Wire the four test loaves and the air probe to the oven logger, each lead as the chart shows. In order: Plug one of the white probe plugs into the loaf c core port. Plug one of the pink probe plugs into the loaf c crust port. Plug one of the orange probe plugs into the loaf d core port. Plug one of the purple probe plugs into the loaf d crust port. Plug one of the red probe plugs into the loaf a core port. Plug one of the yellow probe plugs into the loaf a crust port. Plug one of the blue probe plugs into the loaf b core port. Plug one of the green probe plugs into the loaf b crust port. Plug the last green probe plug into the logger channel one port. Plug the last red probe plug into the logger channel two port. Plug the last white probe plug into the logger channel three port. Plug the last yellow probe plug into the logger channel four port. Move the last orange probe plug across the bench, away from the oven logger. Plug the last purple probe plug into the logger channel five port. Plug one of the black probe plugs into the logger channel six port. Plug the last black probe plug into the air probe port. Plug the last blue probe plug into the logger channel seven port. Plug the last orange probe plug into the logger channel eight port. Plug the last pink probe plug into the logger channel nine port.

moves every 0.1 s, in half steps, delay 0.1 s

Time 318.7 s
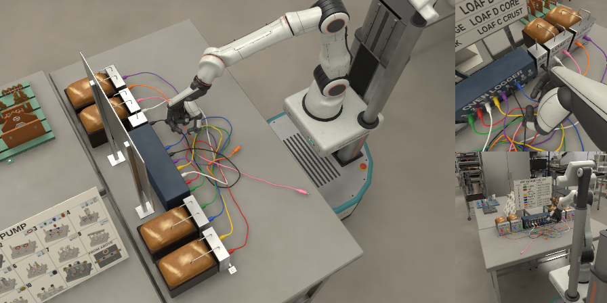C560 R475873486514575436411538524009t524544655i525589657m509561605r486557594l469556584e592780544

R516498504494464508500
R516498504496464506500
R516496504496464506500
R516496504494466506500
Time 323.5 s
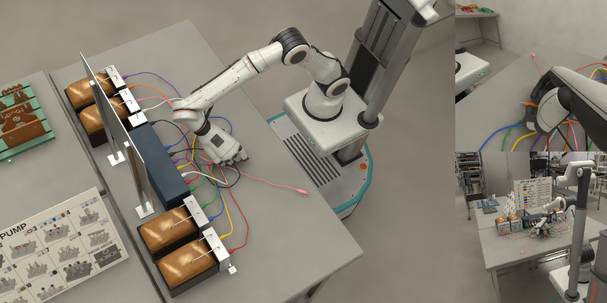C560 R521895482532590529566501424009t524545655i525589657m509561605r486557594l469556584e561799524

hold
hold
Rt499504501i500496501
hold
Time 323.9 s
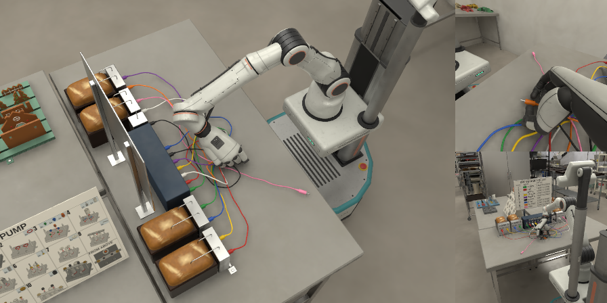C560 R521896481532590529565501424008t525546654i525587656m509561605r486557594l469556584e561799524

Ri500496501
Rt499503500i501496500
Ri501496500
Rt498503500i500496500
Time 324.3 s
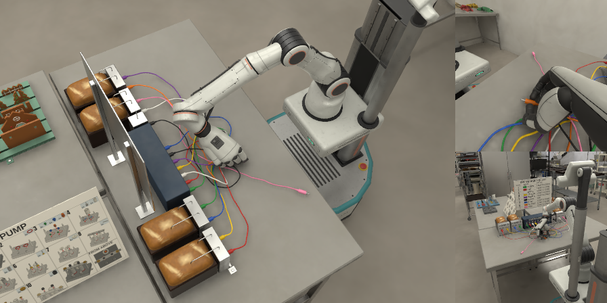C560 R521896482532590529565501424001t526550654i526582656m509561605r486557594l469556584e561799524

Rt498498500i499501500
Rt499504498i500495498m500500499r500501498l501500499
Rt500510496i502490495m500500496r500500496l501500496
Rt501515494i503486493m500500495r500500496
